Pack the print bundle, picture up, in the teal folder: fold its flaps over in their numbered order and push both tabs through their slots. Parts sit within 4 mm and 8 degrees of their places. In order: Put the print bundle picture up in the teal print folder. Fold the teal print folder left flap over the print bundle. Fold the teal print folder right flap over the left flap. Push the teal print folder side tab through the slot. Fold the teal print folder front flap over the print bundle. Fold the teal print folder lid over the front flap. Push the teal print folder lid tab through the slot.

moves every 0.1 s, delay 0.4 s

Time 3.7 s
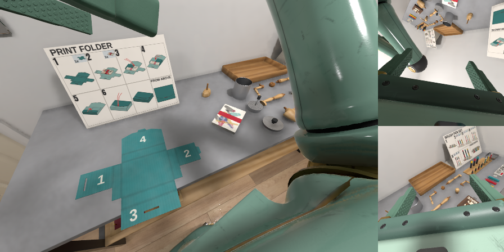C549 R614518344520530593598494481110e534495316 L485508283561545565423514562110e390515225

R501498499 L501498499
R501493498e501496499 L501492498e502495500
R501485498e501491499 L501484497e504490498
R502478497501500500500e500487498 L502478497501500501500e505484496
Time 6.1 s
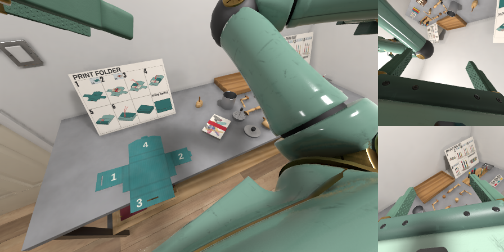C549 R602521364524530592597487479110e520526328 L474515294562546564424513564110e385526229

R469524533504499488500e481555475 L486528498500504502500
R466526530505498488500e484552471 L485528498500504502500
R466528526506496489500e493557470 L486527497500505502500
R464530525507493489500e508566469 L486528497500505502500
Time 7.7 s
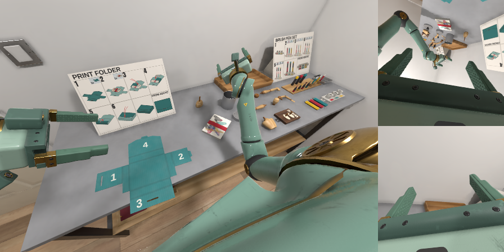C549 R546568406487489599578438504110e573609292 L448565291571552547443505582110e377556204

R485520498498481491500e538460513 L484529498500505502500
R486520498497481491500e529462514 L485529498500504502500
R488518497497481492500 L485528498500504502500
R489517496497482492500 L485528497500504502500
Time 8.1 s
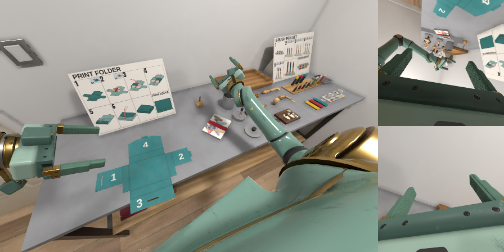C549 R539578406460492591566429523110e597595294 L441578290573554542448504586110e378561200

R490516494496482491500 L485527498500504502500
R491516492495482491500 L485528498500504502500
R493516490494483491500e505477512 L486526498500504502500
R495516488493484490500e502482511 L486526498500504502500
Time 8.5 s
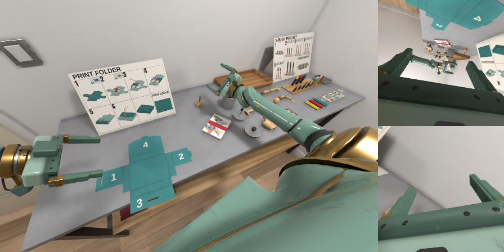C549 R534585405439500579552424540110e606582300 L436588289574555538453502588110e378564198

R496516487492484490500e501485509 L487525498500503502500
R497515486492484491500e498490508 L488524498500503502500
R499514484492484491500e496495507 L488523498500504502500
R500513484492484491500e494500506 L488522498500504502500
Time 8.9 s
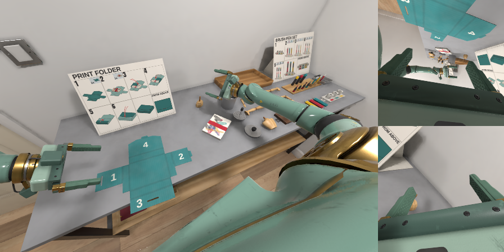C549 R530593400421518558526423559110e609572305 L429602289575557533459501591110e380567198

R500514483492485491500e493500508 L488521498500503502500
R500513483491486491500e494496509 L489519499500502502500
R502511482491486490500 L493514499500502501500
R503510480491486490500
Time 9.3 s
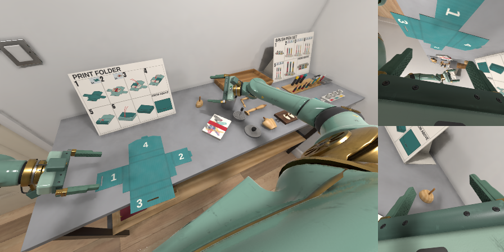C549 R530600394413535535500430571110e607569308 L423612288575559529464500593110e381569200

R504510480491486491500 L499501499
R505510479491486491500
R505510479491487491500
R505510480491487491500
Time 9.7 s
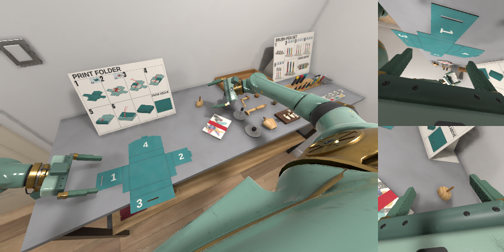C549 R531604386414549514479440577110e605567312 L421617288576560527467500594110e381571201

R506511480491487491500
R506511481491487491500
R506511482491487491500
R505511482491487491500
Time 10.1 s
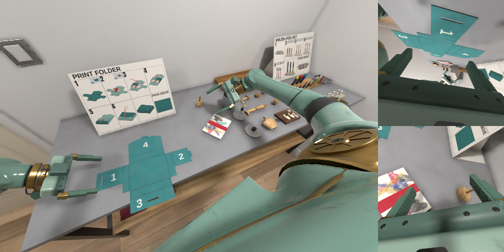C549 R533609377422561487454457578110e601566316 L421617287575560527467500594110e381571201

R505512483492488491500
R506512483492488492500
R507513483492488492500
R507513484493489492500
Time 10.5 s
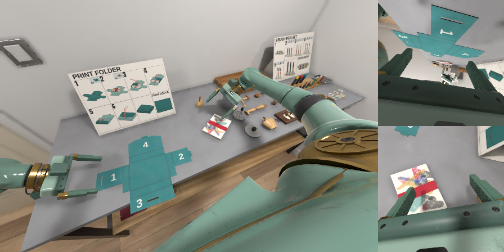C549 R536615368435568465435475572110e595567320 L421617287575560527467500594110e381571201

R506512485493489492500
R506511486493489493500
R505509490495492495500
R502504495
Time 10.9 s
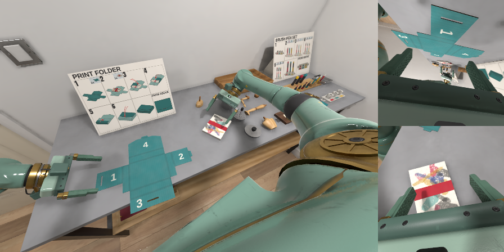C549 R538620362449569449423489563110e589569323 L421617287575560527466500594110e381571201

R500500498500499499500
hold
hold
R500503501500501500500
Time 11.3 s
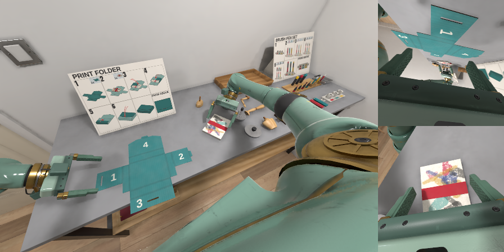C549 R540624358460569439416499554110e584570325 L421617287575560527467500594110e381571201

R500509502500503500500
R500512500
R499510498
R498509497
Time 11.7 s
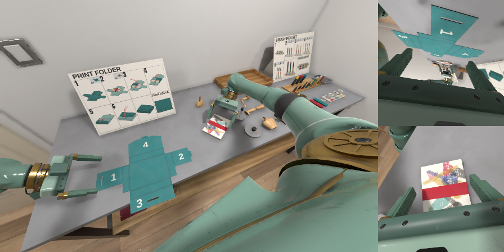C549 R540625358460569439416500555110e583570325 L421617287575560527466500594110e381571201

R498509497
R499507498
hold
hold
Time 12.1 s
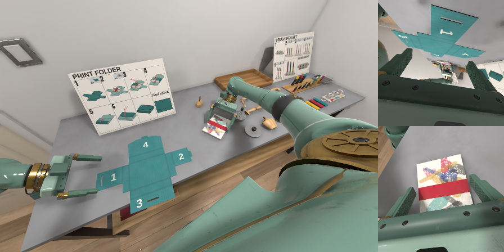C549 R539630358459569440417500556110e582572324 L421617287575560527467500594110e381571201

R500499500500500500485
hold
hold
hold
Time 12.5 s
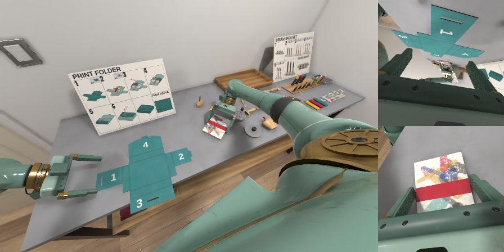C549 R539631357459569440417500556110e582573324 L421617287575560527467500594110e381571201

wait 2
R500498499 L500498500
R500493499e500493499 L500492500e502495500
R500484500e498483499 L501484500500500501500e504488499
R501476500e498477499 L501478499e505483499
R501475499e498477498 L501476499e505483499
R500478500e496479498 L500479500e505483499
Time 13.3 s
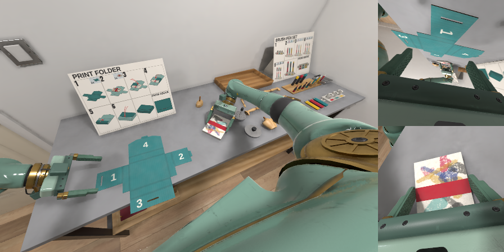C549 R539631357459569440417500556105e582572324 L421616288575560527467500594110e381570201

R500484500e492482499 L500485500e506484500
Re491489499 Le505490501
hold
hold
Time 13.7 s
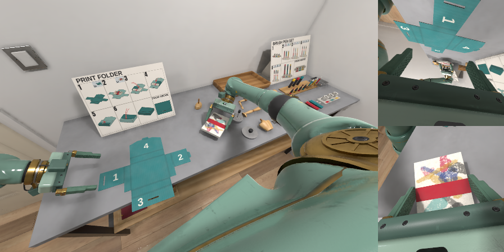C549 R537629360459569440417500556105e579570326 L419615290575561527467499594110e382571204

hold
R500498500
R498499498 L500499499
R484499488500503500500 L500501499
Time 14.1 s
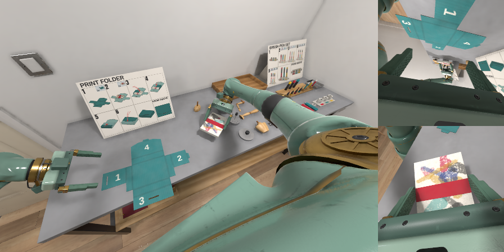C549 R537632361459569440417500556105e575573327 L418617292575560527467500594110e382573205

R468499475500506501500 L500504500
R460499467500508501500 L500505500
R458498467500508501500 L500505500
R458498468499508501500 L500505500
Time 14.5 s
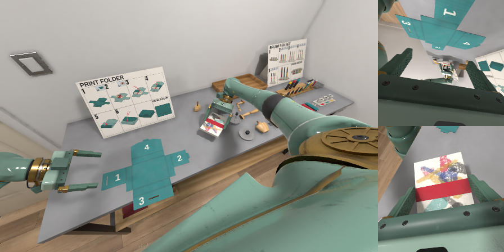C549 R534632359458569441418500557105e578573326 L418617292575561527466499594110e382573205

R458499468499508501500 L500506500
R458499467500508501500 L500505500
R457498467500508501500 L500505500
R457498468500508501500 L499505500
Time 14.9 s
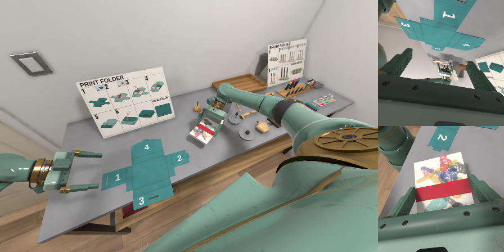C549 R516632346452569446425500566105e586575322 L418620292575560527466500594110e383574206

R457499468500508501500 L499506500
R457499468500509501500 L500506500
R458499468500509501500 L501505500
R459499468500508501500 L500505499
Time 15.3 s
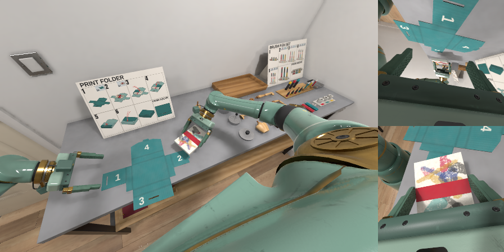C549 R500632334447569451432500573105e585579320 L418622292575560527466499594110e383575206

R460499470500508501500 L500506499
R461500471500508501500 L500506500
R464500473500508501500 L500505500
R466503475499509501500 L500504500500500499500
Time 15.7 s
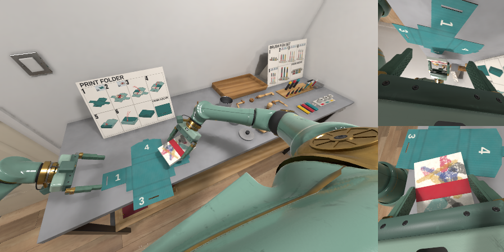C549 R482633321441569458442500581105e579584319 L418625292575560527467499594110e384576207

R468508477499511501500 L500504500
R473512481500511501500 L500503500
R478512484500510500500 L501503500
R487508490500507500500
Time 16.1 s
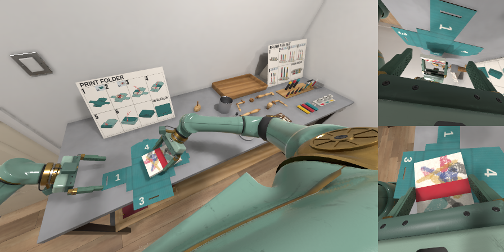C549 R465634309436568465452500588105e570591317 L418627292575560527466500594110e385577207

R495503496
hold
hold
hold
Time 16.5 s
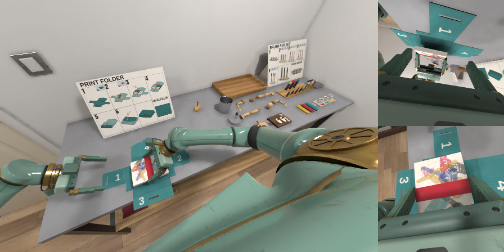C549 R454639301431568475466500594105e564598312 L418629293576560527466500594110e385578208

hold
hold
hold
L500499499
hold
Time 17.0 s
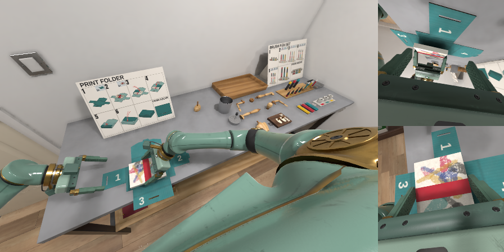C549 R454640301431568475466500594105e564598312 L418629292575560527466500594110e385578208

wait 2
R502503502500501500500
R503506503
R503508503500501500500
R502508503500502500500
R501508501
R501507500
R501504500
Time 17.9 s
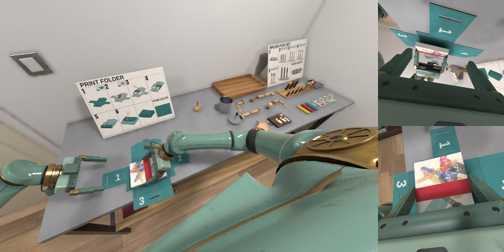C549 R455642302431568476467500595105e564598311 L418629292575560527466500594110e385578208

R500501500500500500510 L500499500500501501460
L500500499502505505460
R500498500 L499502498504510510460
R501489500 L498502497504513512460
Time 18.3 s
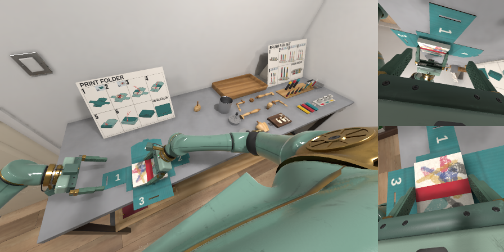C549 R455645302431568477469500595105e564599310 L418629292575560527466500594110e385578208

R502480500501500500460 L498502497504514512460
R505481501505495496460 L498502498504514513462
R508486501509489493460 L498503498504513513500
R510489502510486491460 L497503498504513512500
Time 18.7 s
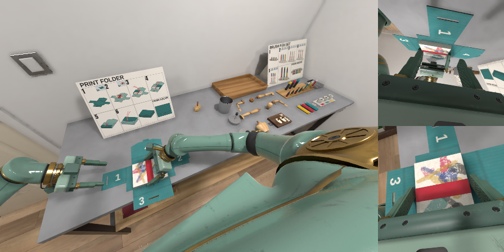C549 R455645302431568477469500595110e565599311 L417629292572566522476493597053e384575210

R511492502510486490460 L497503498505514512500
R513497504510486490460 L497503498505514512500
R515501505510486490500 L498503498504513512500
R517502505511486490500 L498503499504513512500
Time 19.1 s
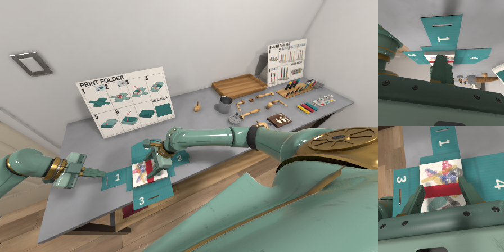C549 R458637303440576476457493590040e563593316 L416631291560579512501484599000e383571214

R518501506511487491500 L497503499504513512500
R519501507510487491500 L497504499504513512500
R520502507510486490500 L497504499504514512500
R521502508510486490500 L497503499505514513500
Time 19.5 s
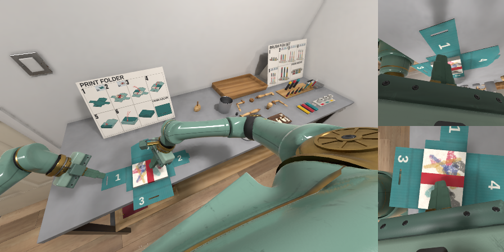C549 R463636305454586478440489579000e560587322 L415632290548587507522480595000e383568216

R522501508510487490500 L497503499505513512500
R523501508510487490500 L497503500504513512500
R523501509510486490500 L498504500504514512500
R523502510510486491500 L498504501505513512500
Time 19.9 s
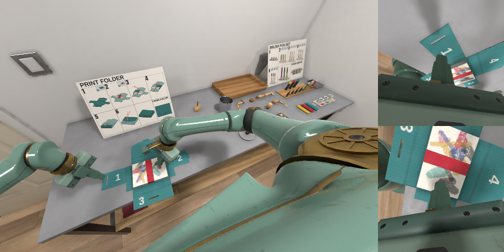C549 R473637308473595485422487561000e559582325 L414635290530595505548481586000e383565218

R523501509511486491500 L497504500505513512500
R522500509511487490500 L497503500504513512500
R521500510510487490500 L497503501504514513500
R520501510510487490500 L497505501505514513500
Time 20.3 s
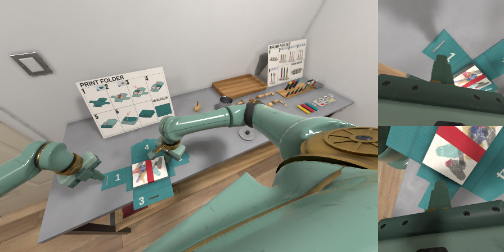C549 R481637312487599494411491544000e559578328 L413636290515599506565485575000e382563220

R520501508510486491500 L498506501505513512500
R517500507510486491500 L498505501504513512500
R516500508511487490500 L498506501504513512500
R514501507511487490500 L499507501505513512500
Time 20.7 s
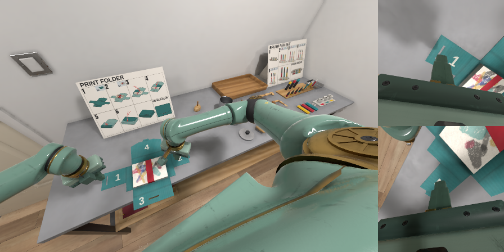C549 R491638316500600508403499524000e559575329 L411638291498599511580495559000e383562222

R512501507510487491500 L499506501504513511500
R511502506510486491500 L499503501503508507500
R510504505510486491500e495506497
R509506505511487491500
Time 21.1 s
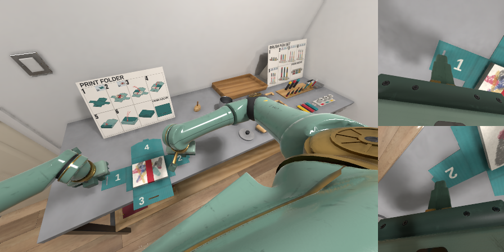C549 R499638320512596527401512501000e558574330 L410642291482596521591509540000e383561223

R507507505511487491500 L500500499
R506508505511487491500
R505508504510487491500
R504505502506492495500
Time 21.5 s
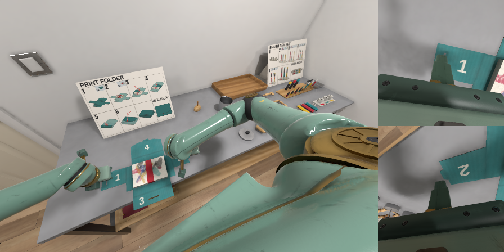C549 R503640322517589542404525486000e556576329 L410643292477594525593513534000e383561224

hold
R500500500500500500500
hold
L500500500
